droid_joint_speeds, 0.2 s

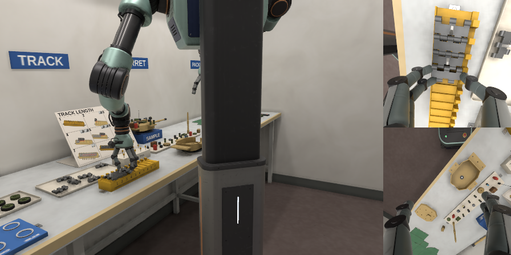R joints 43 -14 68 -11 -111 -85, 608 -127 338, 0 0 -100, 0 100 0, 126, tips 0 -75 146, 12 74 147, -12 74 147. L joints -31 22 102 20 -72 -125, 222 344 57, -4 0 -100, 64 77 -3, 46, tips 0 32 145, 12 -35 147, -12 -27 146. Torso joints 945. Base. Camera -902 309 441, 96 -22 -20, -23 -97 -3

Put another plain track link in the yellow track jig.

[0.00, 0.00, 0.00, 0.00, 0.00, 0.00, 0.00, 0.000, 0.000, 0.000, 0.000, 0.000, 0.000, 0.000, 0.000, 0.000, 0.01, -0.01, -0.02, 0.00, 0.01, -0.01, 0.75, 0.000, 0.000, 0.000, 0.000, 0.000, 0.000, 0.000, 0.000, 0.000, 0.000, 0.000, 0.000, 0.00]
